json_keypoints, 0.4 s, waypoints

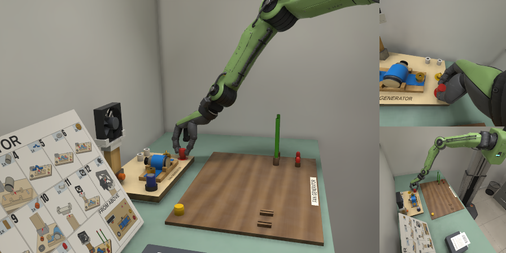R 169 -742 52, 31 -1 -95, -3 -100 1, 17, tips 15 31 124, 24 63 125, 5 63 124, -11 43 56. Base. Camera 1007 -65 428, -76 -59 -27, -60 80 -3
{"arm": {"points": [131.6, -740.7, 166.2, 169.0, -723.9, 51.9, 168.0, -760.7, 52.2], "thumb": [15.2, 30.8, 124.0], "index": [24.1, 62.5, 125.5], "middle": [5.5, 62.7, 124.3], "ring": [-10.7, 43.5, 55.5]}, "base": [0.0, 0.0, 0.000]}

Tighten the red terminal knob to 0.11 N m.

{"arm": {"points": [131.7, -741.8, 165.8, 168.6, -721.0, 51.4, 168.2, -764.6, 51.7], "thumb": [15.3, 26.5, 124.2], "index": [23.0, 67.2, 125.9], "middle": [5.5, 66.2, 124.6], "ring": [-10.3, 43.0, 55.9]}, "base": [-0.1, 0.0, 0.000]}
